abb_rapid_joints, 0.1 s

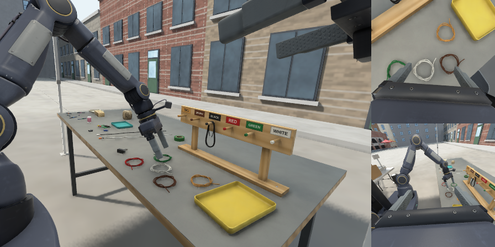R joints 55 14 50 93 44 93 76, 389 -163 1199, -11 97 -24, 99 11 -1, 110. L joints 21 28 2 100 7 33 -66, 514 297 892, 32 -30 -90, -62 -78 3, 110. Torso joints 488. Camera 186 -308 1152, 56 80 -22, 82 -57 5
T_ROB_R: MoveAbsJ [55.5,14.4,49.5,93.1,43.5,92.9,76.4], vmax, fine, tool0;
T_ROB_R: g_MoveTo 110.0;
T_ROB_L: MoveAbsJ [20.7,27.8,1.6,100.5,7.0,33.3,-65.8], vmax, fine, tool0;
T_ROB_L: g_MoveTo 110.0;
Set_torso [488.5];

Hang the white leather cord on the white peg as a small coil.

T_ROB_L: MoveAbsJ [20.4,29.0,2.3,100.6,5.7,32.0,-68.0], vmax, fine, tool0;
